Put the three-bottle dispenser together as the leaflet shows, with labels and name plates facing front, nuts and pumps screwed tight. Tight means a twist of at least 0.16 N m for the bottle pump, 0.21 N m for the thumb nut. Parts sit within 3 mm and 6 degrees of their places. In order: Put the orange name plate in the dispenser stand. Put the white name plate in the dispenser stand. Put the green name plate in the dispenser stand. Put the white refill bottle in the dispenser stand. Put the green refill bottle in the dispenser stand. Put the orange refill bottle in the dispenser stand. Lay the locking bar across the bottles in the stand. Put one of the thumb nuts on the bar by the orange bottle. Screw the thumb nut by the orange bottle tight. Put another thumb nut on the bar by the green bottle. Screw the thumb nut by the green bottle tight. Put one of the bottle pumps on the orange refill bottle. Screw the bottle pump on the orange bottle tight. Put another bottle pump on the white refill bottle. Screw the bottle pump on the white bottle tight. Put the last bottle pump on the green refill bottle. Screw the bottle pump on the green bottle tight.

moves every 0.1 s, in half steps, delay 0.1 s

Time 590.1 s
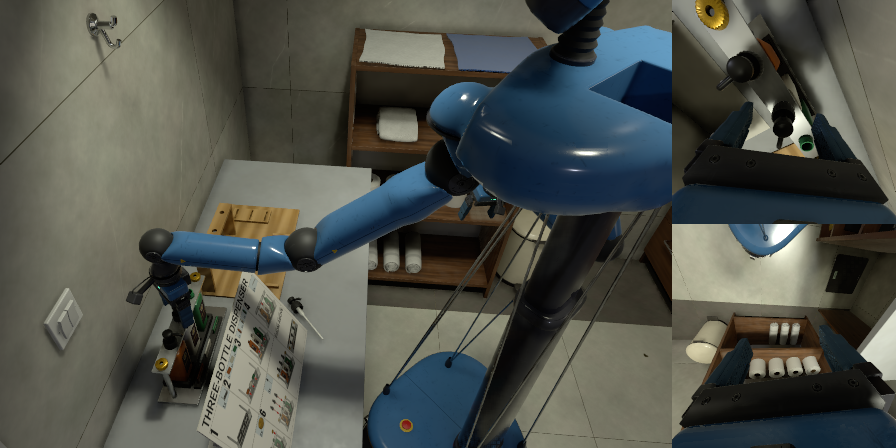C542 R617758548486597520403491477094e670711471 L408747439500600500432500573083e488691441

L500500500500398500500
L500500500500398500500
L500500500500396500500
L502498499500398500500
L502498499500398500500
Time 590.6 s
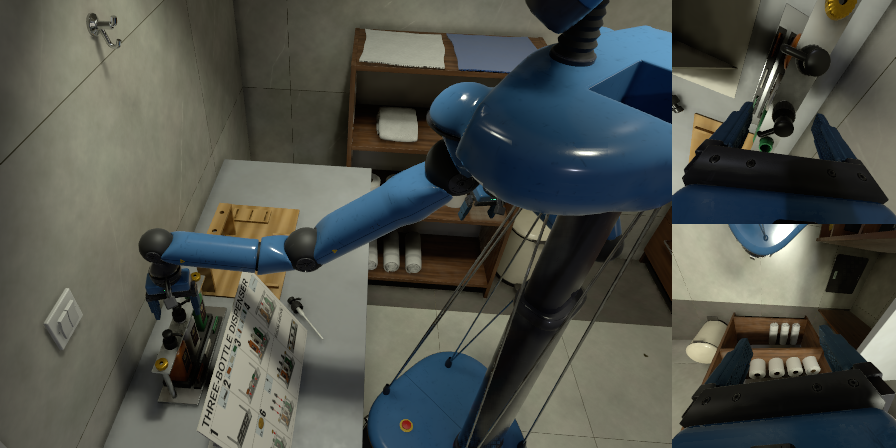C542 R617758548486597520403491477094e670711471 L408747439500600500401500483083e487691441

L500500500500398500500
L500500500500396500500
L500500500500396500500
L500500500500398500500
L500500500500398500500
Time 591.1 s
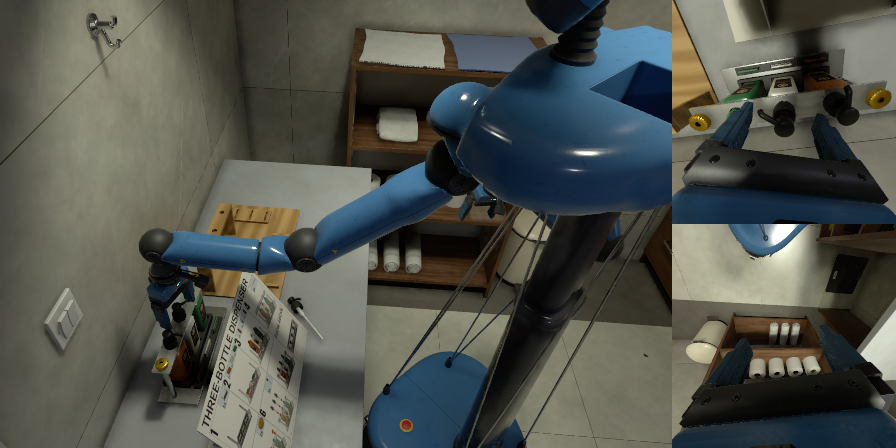C542 R617758548486597520403491477094e670711471 L408747439500600500469500405083e488691441

L500500500500398500460
L500510500500398500500
L500518500500404500460
L500512500500440500500
L500504500500480500460
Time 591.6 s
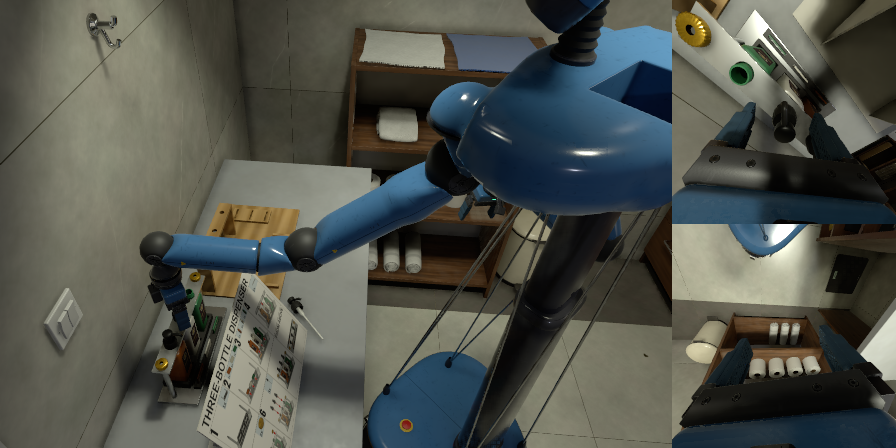C542 R617758548486597520403491477094e670711471 L408749439500600500557500418069e487691441

L500500500500498500460
L500498500500500500471
hold
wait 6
L502498499
hold
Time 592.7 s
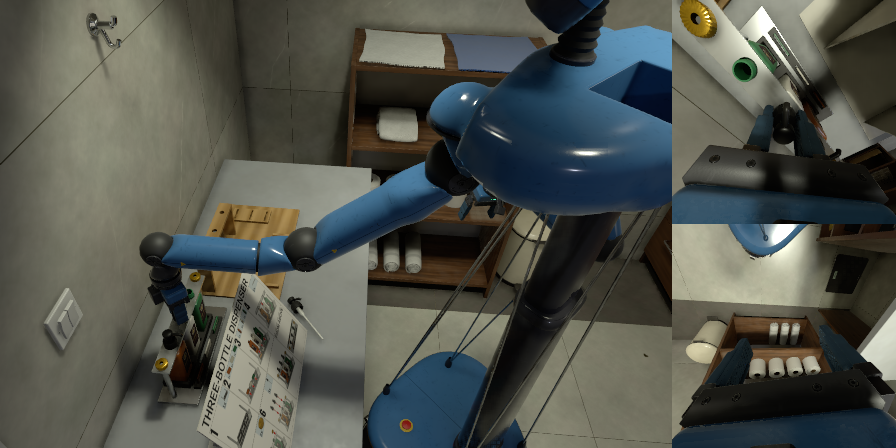C542 R617758548486597520403491477094e670711471 L408749439500600500560500420031e487691441

hold
L500498500500544500500
L500498500500588500500
L501498502500602500500
L500498500500602500500
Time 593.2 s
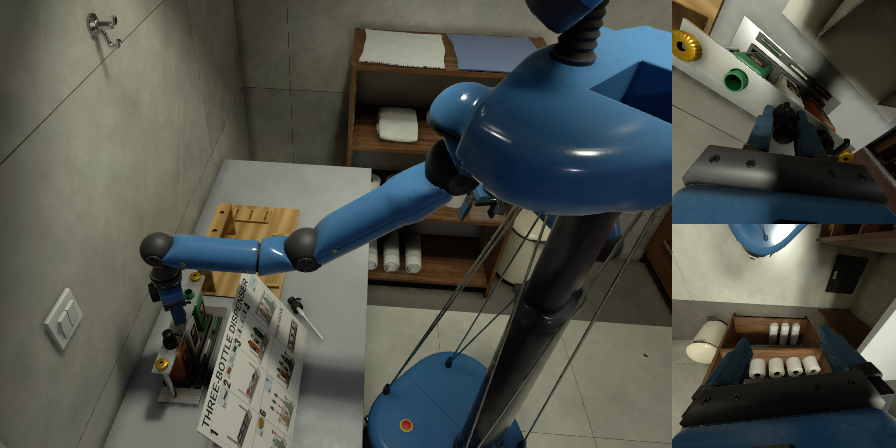C542 R617758548486597520403491477094e670711471 L408749439500600500531500405031e488691441

L500498500500604500500
L500498500500604500500
L500498500500602500500
L500498500501602502500
L500498500501604502500
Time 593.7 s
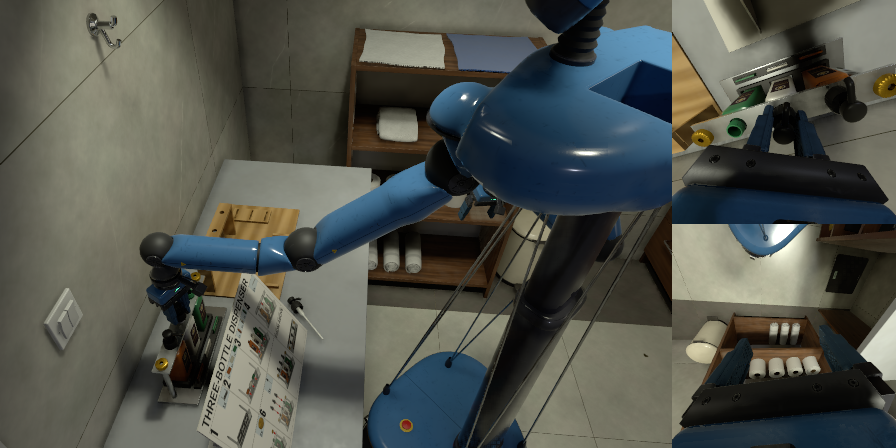C542 R617758548486597520403491477094e670711471 L408749439501600500446500416031e487691441

L500498500500604500500
L500498500500604500500
L500498500500604500500
L500498500500602500500
L500498500501602502500
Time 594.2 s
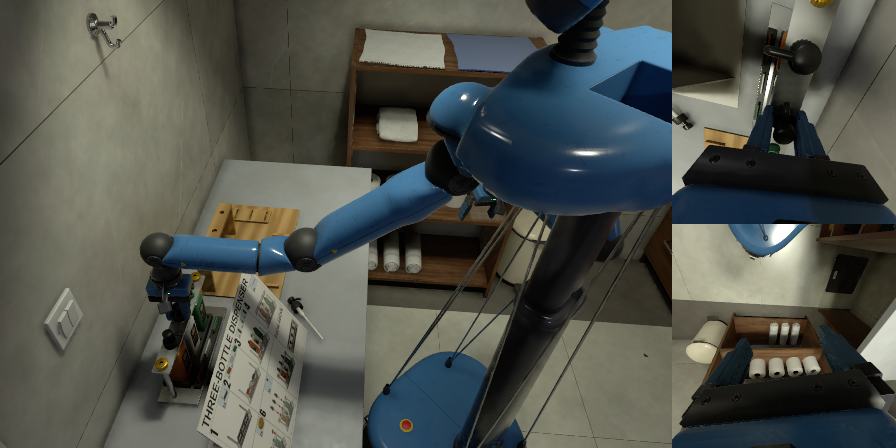C542 R617758548486597520403491477094e670711471 L408750439500600500400500500031e488691441

L500498500501604502500
L500498500500604500500
L501498502500602500500
L501498502500596500540
L500498500500560500540
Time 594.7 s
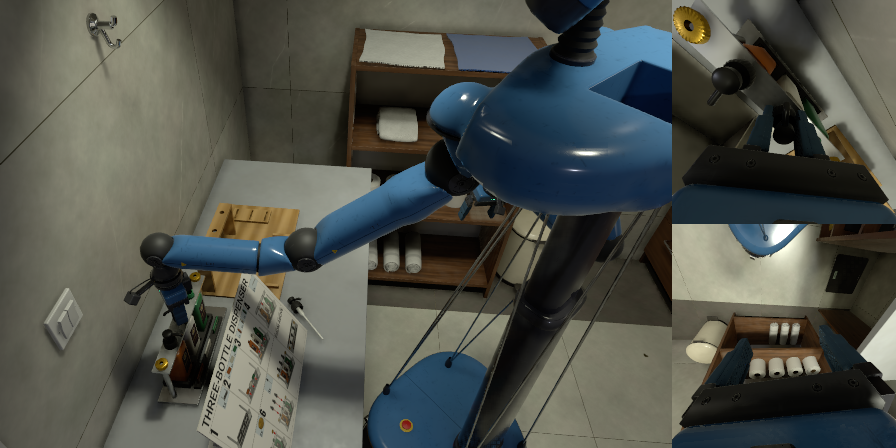C542 R617758548486597520403491477094e670711471 L408750439500600500453500588031e488691441

L500498500500520500540
L500498500500502500540
L502498499500500500540
L502500499500500500533
hold
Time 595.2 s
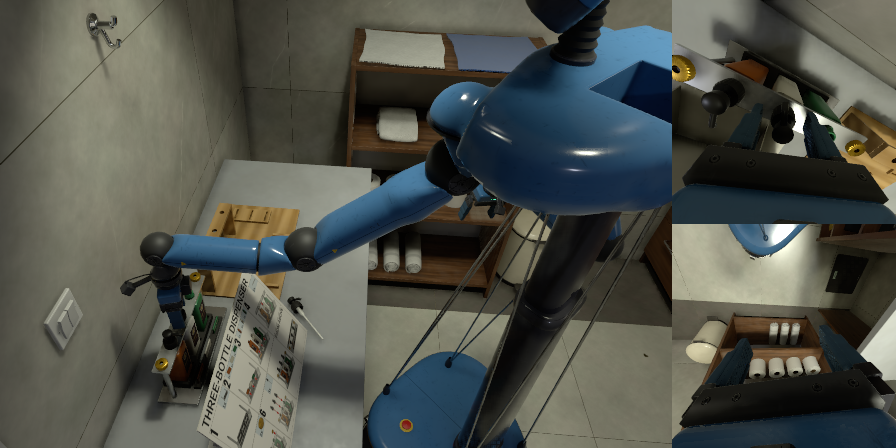C542 R617758548486597520403491477094e670711471 L408749439500600499478501598065e488691441

hold
hold
hold
L500498500500492500500
L500488500500456500500
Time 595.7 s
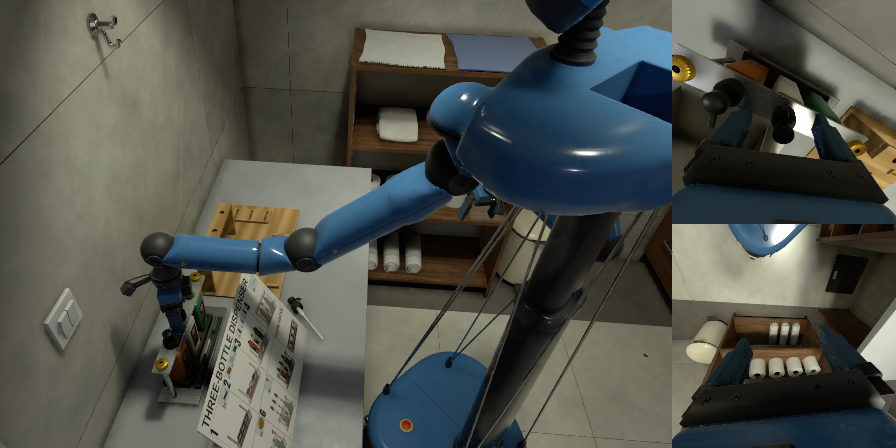C542 R617758548486597520403491477094e670711471 L408750439500600499478501598084e488691441

L500480500501418502500
L500486500501402502500
L503496501500398500500
L501500502500398500500
L500500500500398500500
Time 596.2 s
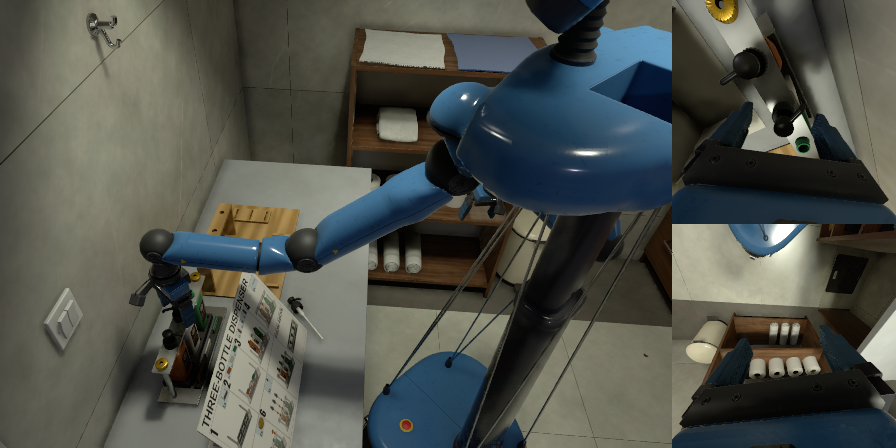C542 R617758548486597520403491477094e670711471 L408747439500600500419500559084e488692441

L500500500502398499500
L500500500502398499500
L500498500500398500500
L500498500500398500500
L502500499500398500500
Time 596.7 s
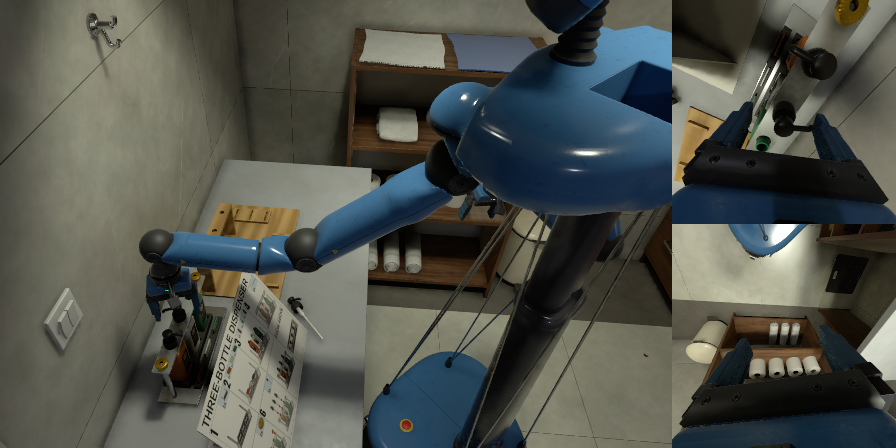C542 R617758548486597520403491477094e670711471 L408747439500600500406500465084e488691441

L502500499500398500500
L500500500500398500500
L500502500500398500460
L500510500500398500500
L500518500500406500460
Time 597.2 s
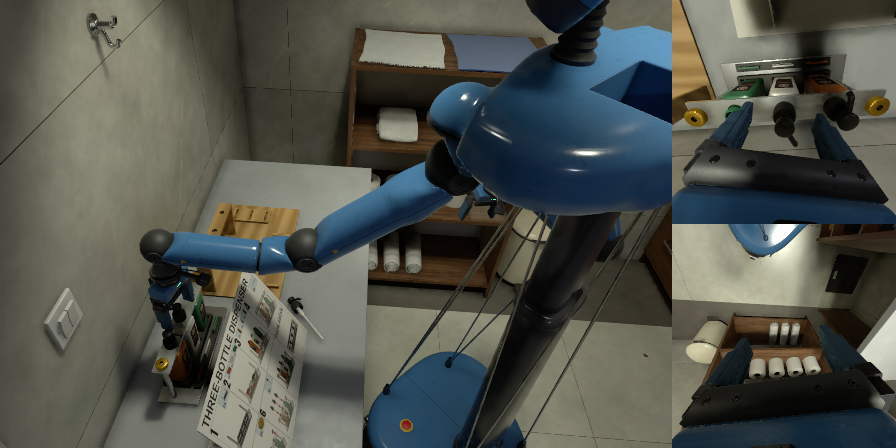C542 R617758548486597520403491477094e670711471 L408747439500600500477500403084e488692441

L500512500500442500500
L500502500500482500460
L500498500500498500460
L500498500500500500474
L500500500
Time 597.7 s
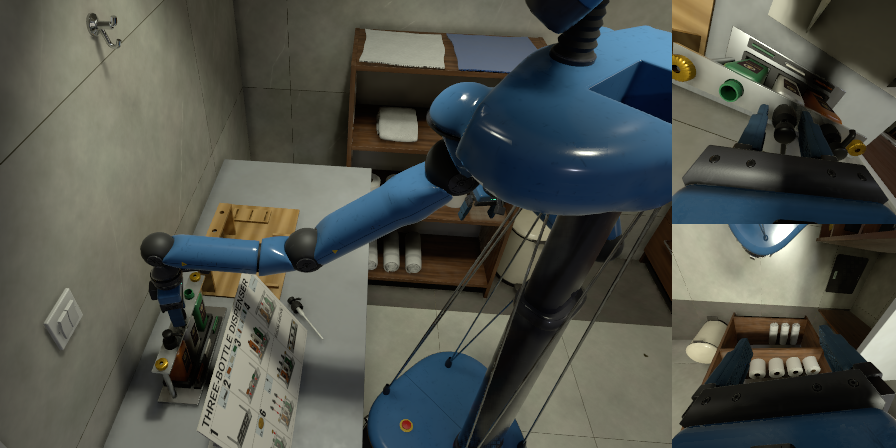C542 R617758548486597520403491477094e670711471 L408750439500600500522500402043e488691441

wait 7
L500502500
hold
hold
L500502500500544500500
L500502500500588500500
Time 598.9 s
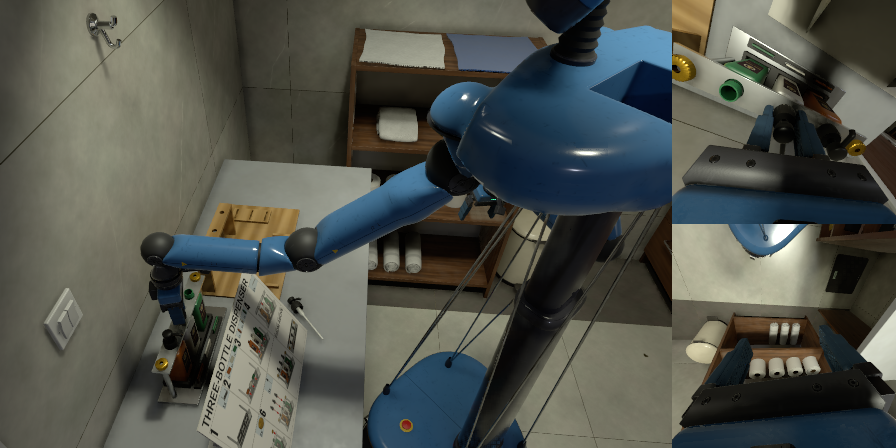C542 R617758548486597520403491477094e670711471 L408750439500600500522500402031e488691441

L500502500500602500500
L500502500500602500500
L500502500500602500500
L500502500500602500500
L500502500500602500500
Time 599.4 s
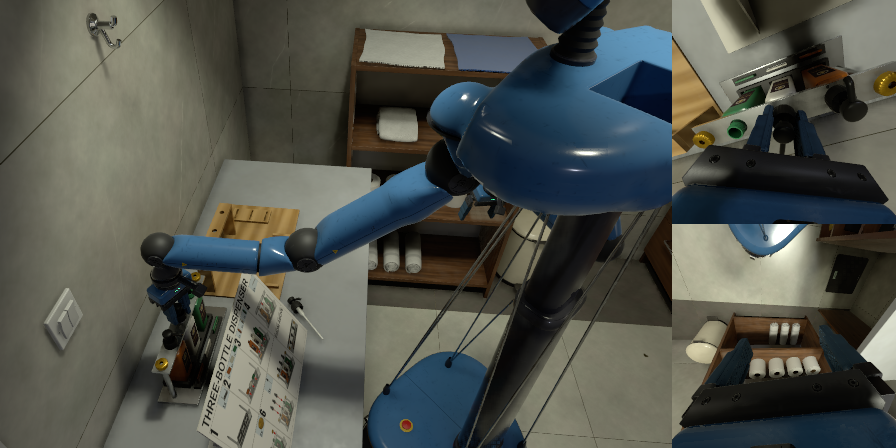C542 R617758548486597520403491477094e670711471 L408750439500600500436500423031e488691441

L500502500500602500500
L500502500500602500500
L500502500500602500500
L500502500500602500500
L500502500500602500500
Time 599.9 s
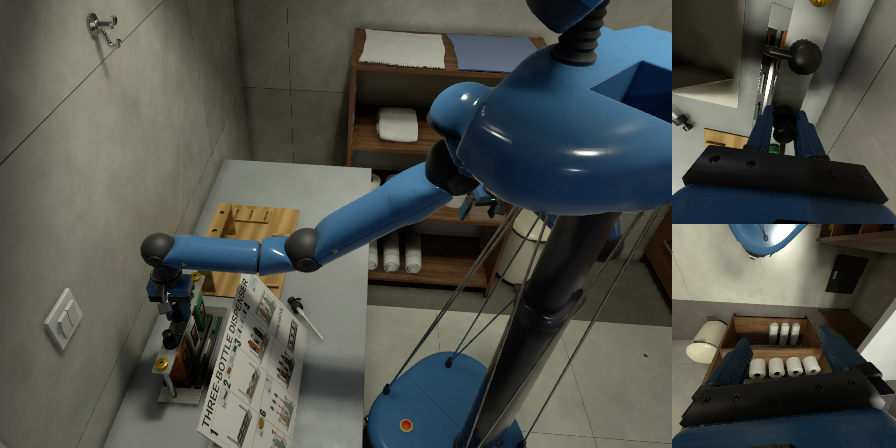C542 R617758548486597520403491477094e670711471 L408750439500600500401500510031e488691441

L500502500500604500500
L500502500500602500500
L500502500500602500500
L500502500500596500540
L498502501500560500540
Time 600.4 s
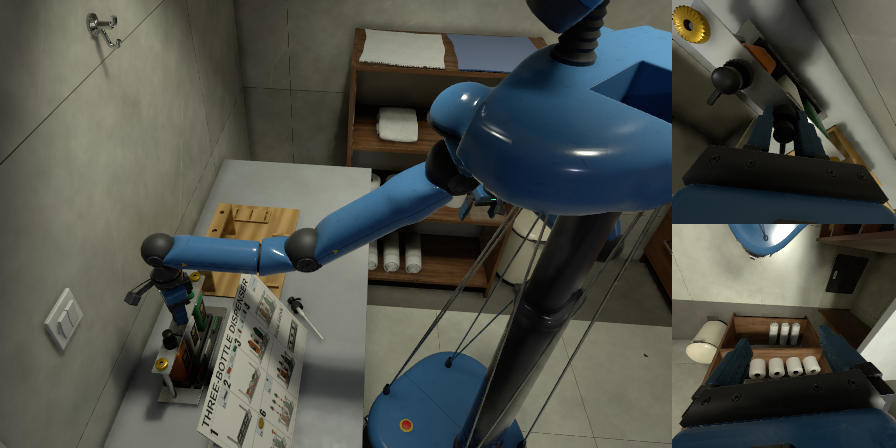C542 R617758548486597520403491477094e670711471 L408750439500600500453500588031e488691441

L498502501500520500540
L500502500500502500540
L500500500500498500540
L500498500500498500528
hold
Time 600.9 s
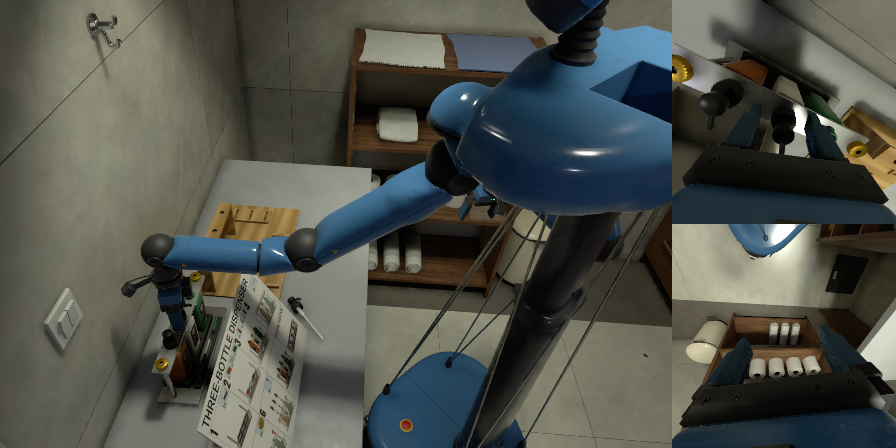C542 R617758548486597520403491477094e670711471 L408750439500600500478500598069e488691441

hold
hold
hold
L500498500500494500500
L500490500500458500500
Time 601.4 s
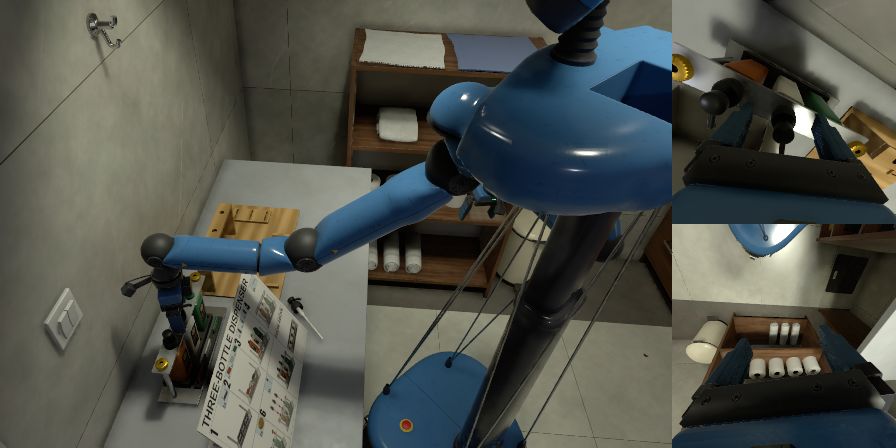C542 R617758548486597520403491477094e670711471 L408750439500600500478500597083e488691441

L500482500500418500500
L500484500500400500500
L500494500500398500500
L500498500500398500500
L500500500500398500500
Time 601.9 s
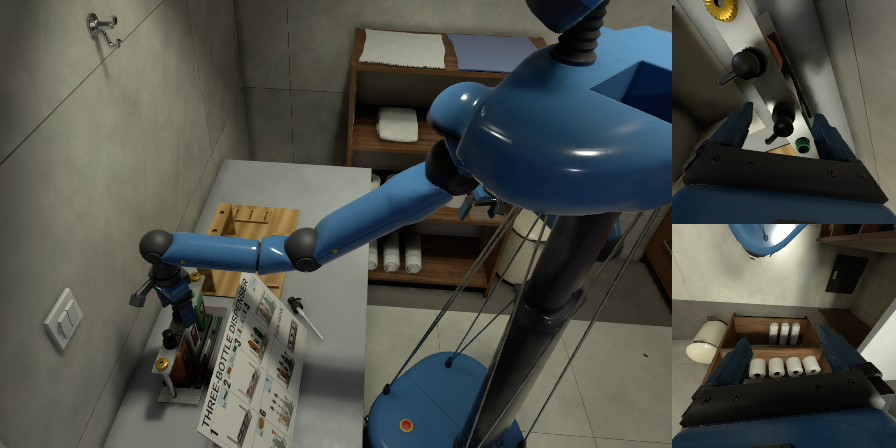C542 R617758548486597520403491477094e670711471 L408747439500600500419500559083e488691441

L500500500500396500500
L500500500500398500500
L500500500500398500500
L502500499500398500500
L502498499500398500500
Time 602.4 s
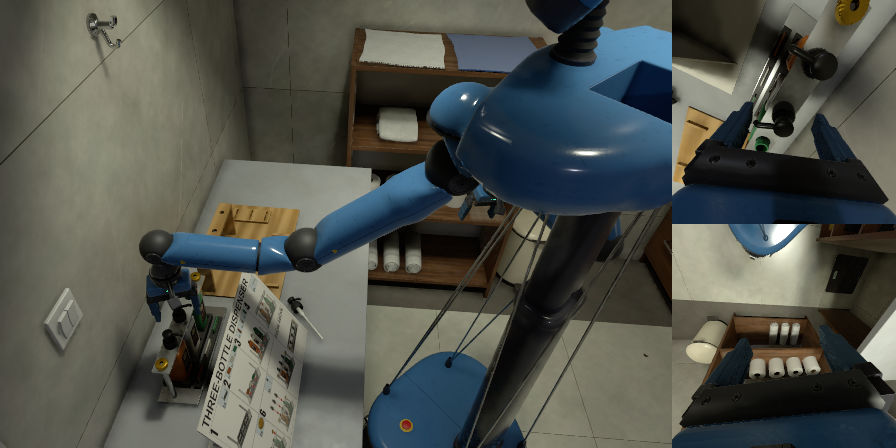C542 R617758548486597520403491477094e670711471 L408748439500600500406500465083e488691441

L500498500500398500500
L500500500500398500500
L500500500500398500500
L500500500500398500500
L500502500500398500460
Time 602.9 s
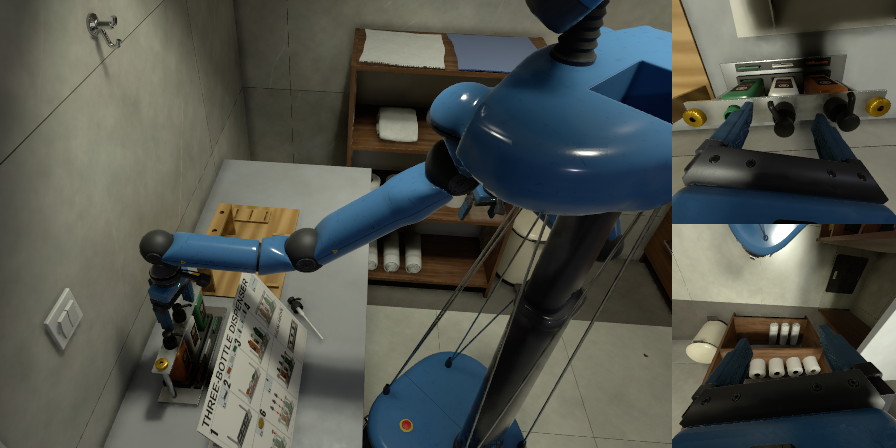C542 R617758548486597520403491477094e670711471 L408747439500600500478500403083e488691441

L500510500500398500500
L500516500500406500460
L500512500500442500500
L500504500500480500460
L500500500500496500466
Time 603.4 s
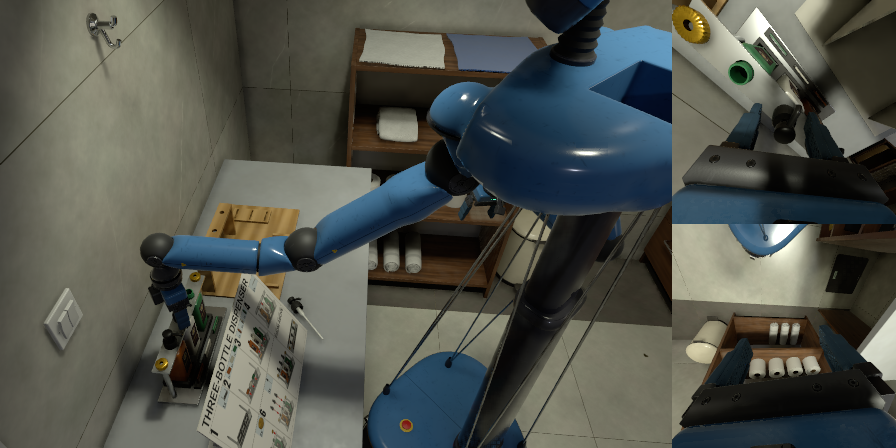C542 R617758548486597520403491477094e670711471 L408750439500600500557500418053e488691441

hold
hold
hold
hold
hold
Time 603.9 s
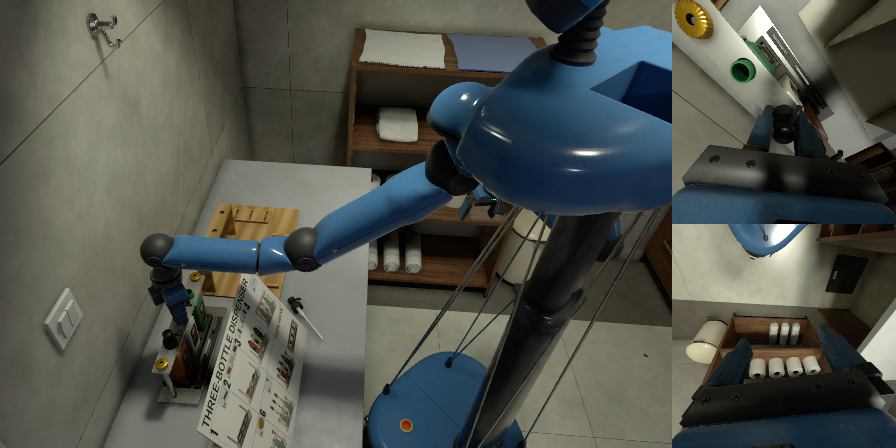C542 R617758548486597520403491477094e670711471 L408750439500600500559500419031e487691441

hold
L500500500500544500500
L500500500500588500500
L500500500500602500500
L500500500500602500500
L500500500500602500500
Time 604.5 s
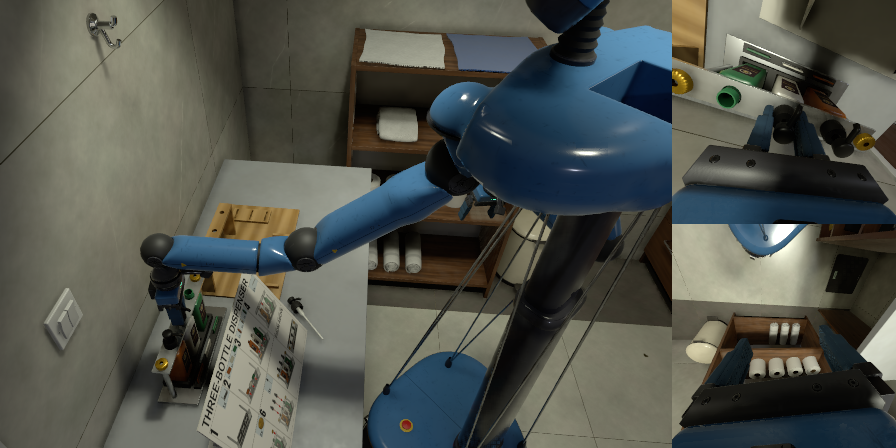C542 R617758548486597520403491477094e670711471 L408750439500600500510500401031e487691441

L502500499500602500500
L500500500500602500500
L500500500500602500500
L500500500500604500500
L500500500500604500500
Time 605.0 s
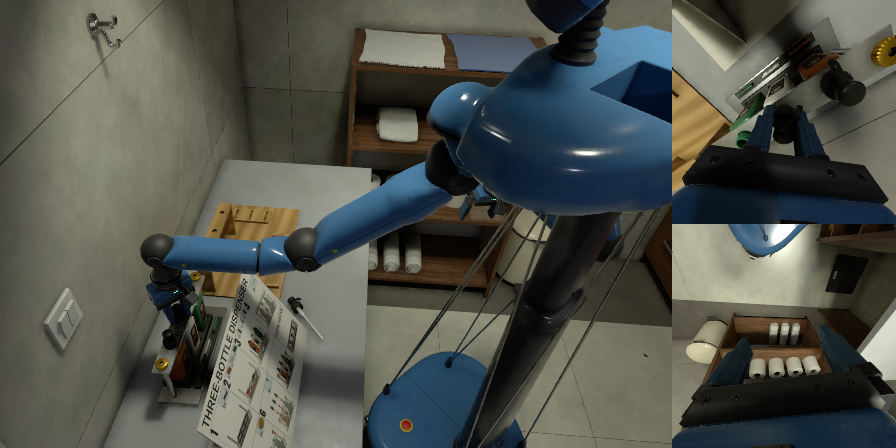C542 R617758548486597520403491477094e670711471 L408750439500600500417500444031e488691441

L500500500500602500500
L500500500500602500500
L500500500500602500500
L500500500500602500500
L500500500500602500500
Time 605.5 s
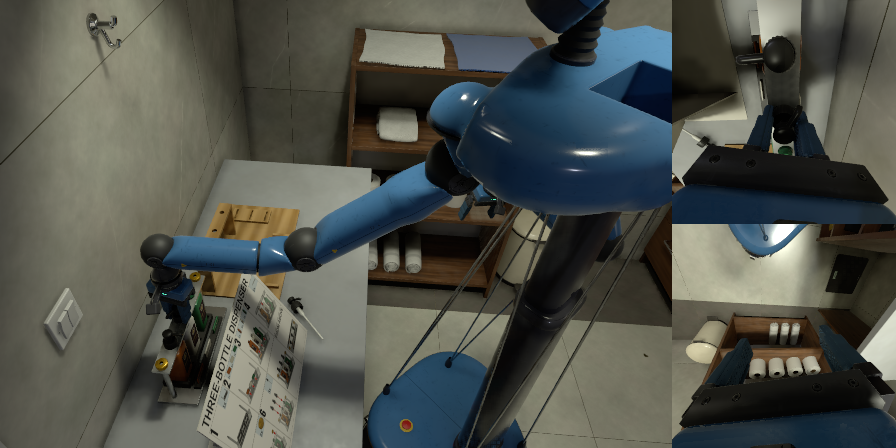C542 R617758548486597520403491477094e670711471 L408751439500600500408500539031e487691441

L500500500500602500500
L500500500501604502500
L500500500501596502540
L500500500500558500540
L500500500500520500540
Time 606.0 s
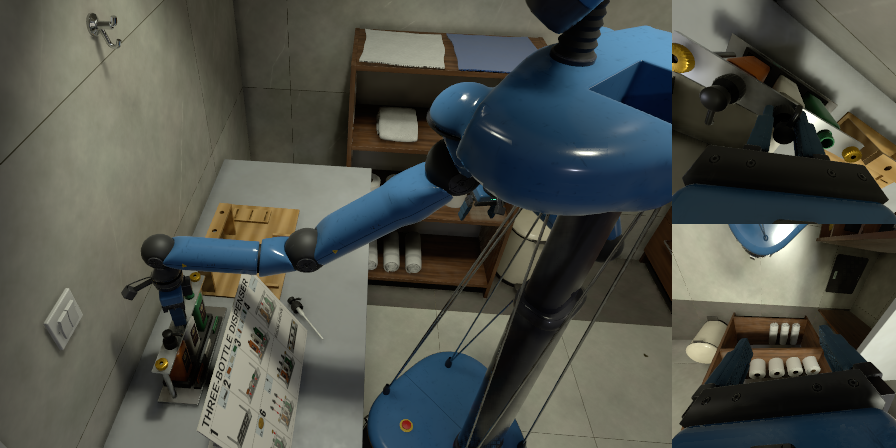C542 R617758548486597520403491477094e670711471 L408751439500600500474500597031e488691441

L500500500500504500540
L500500500500500500540
L500498500500500500538
hold
hold
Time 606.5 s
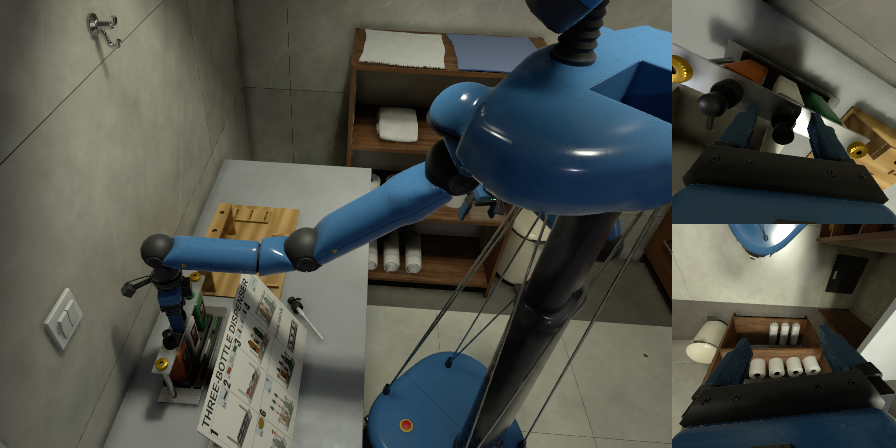C542 R617758548486597520403491477094e670711471 L408751439500600500478500598071e488691441

L500500500
hold
hold
hold
L500498500500492500500
L500488500500456500500
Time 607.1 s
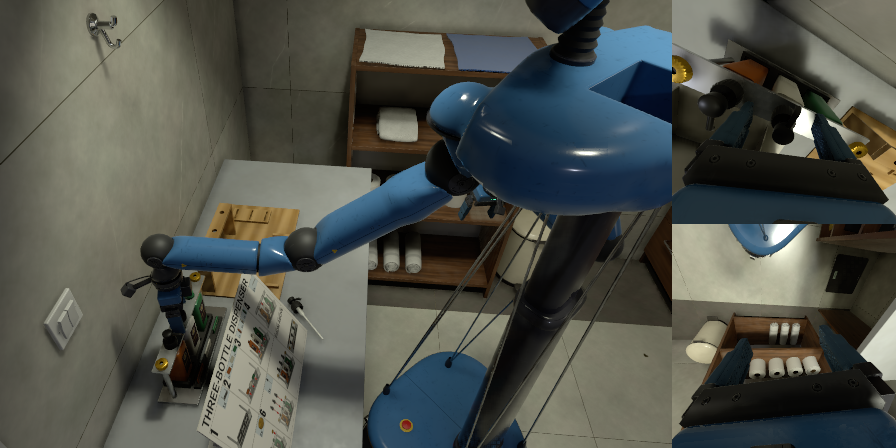C542 R617758548486597520403491477094e670711471 L408751439500600500478500598083e487691441

L500480500500418500500
L500486500501402502500
L500494500500398500500
L502500499500398500500
L500500500500398500500
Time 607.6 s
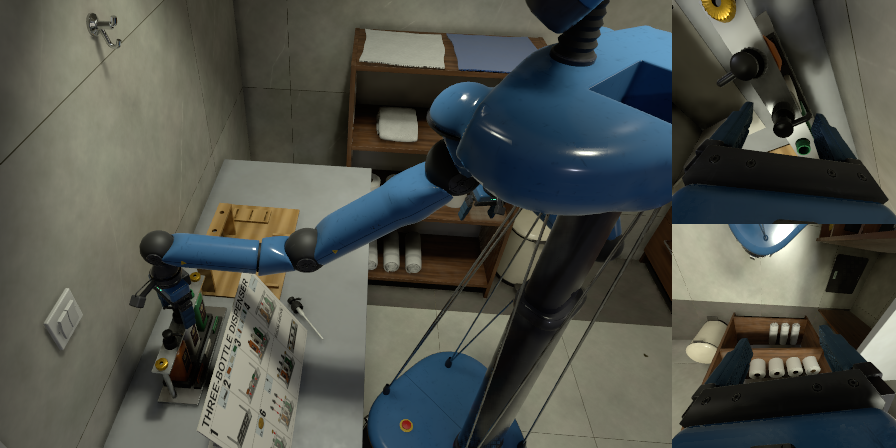C542 R617758548486597520403491477094e670711471 L408748439500600500419500559083e488691441

L500500500500398500500
L500498500500398500500
L503500501500398500500
L500500500500398500500
L500500500500398500500
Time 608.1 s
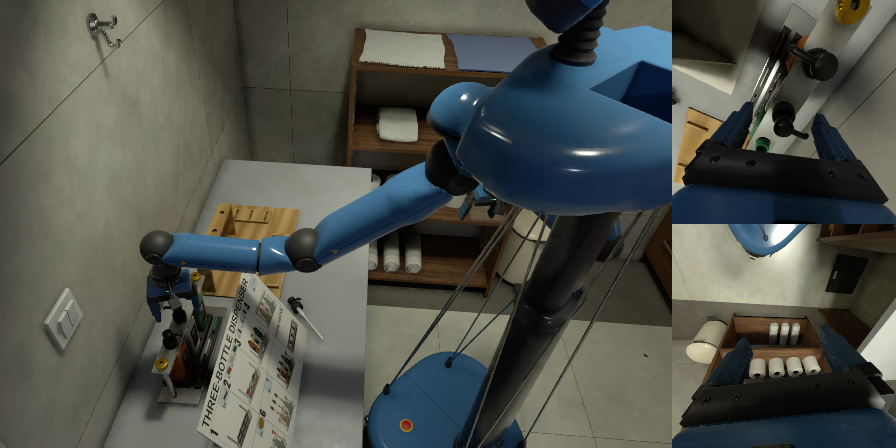C542 R617758548486597520403491477094e670711471 L408748439500600500406500465083e488692441

L500498500500398500500
L500500500500398500500
L500500500500398500500
L500498500500400500500
L500498500500398500500
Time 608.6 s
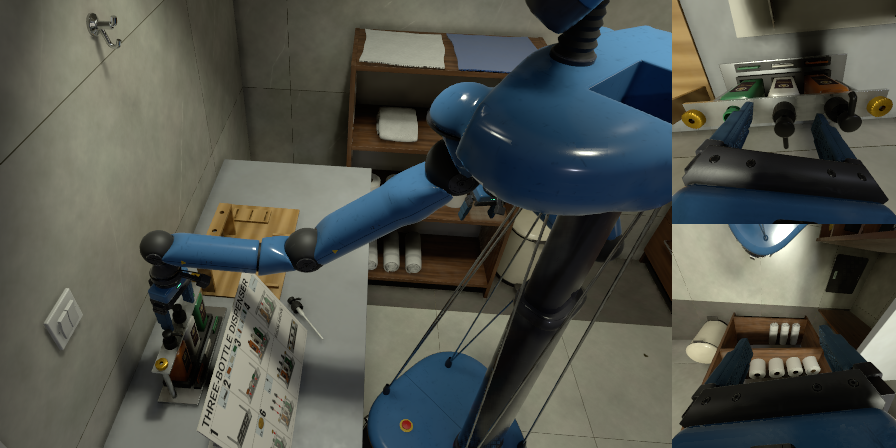C542 R617758548486597520403491477094e670711471 L408748439500600500477500403083e488691441

L502500499500398500500
L502500499500398500500
L500500500500398500500
L500498500500398500500
L500498500501398502500
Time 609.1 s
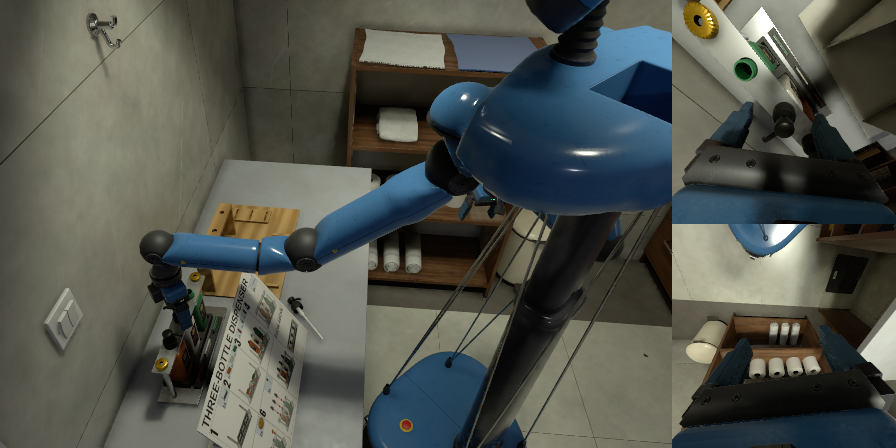C542 R617758548486597520403491477094e670711471 L408748439500600500568499426083e488691441

L500500500501398502500
L500500500500398500500
L500500500500398500500
L500500500500398500500
L500500500500398500500
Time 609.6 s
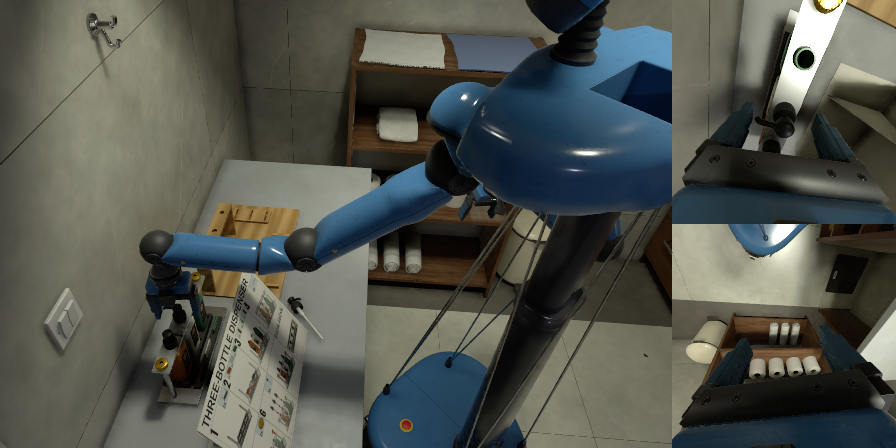C542 R617758548486597520403491477094e670711471 L408748439500600500599500515083e488691441

L500498500500400500500
L500500500500400500460
L500510500500398500500
L502518499500404500460
L500512500500442500500
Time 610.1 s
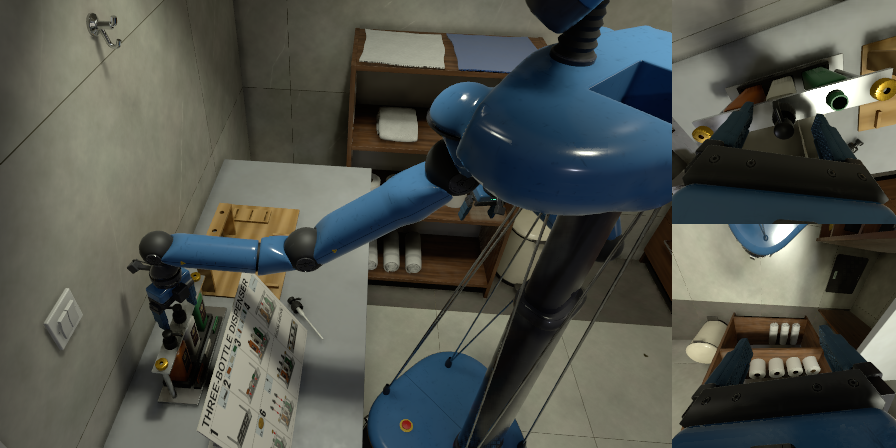C542 R617758548486597520403491477094e670711471 L408748439500600500551500586083e487691441

L500504500
L500500500500498500500
hold
hold
L501498502500500500460
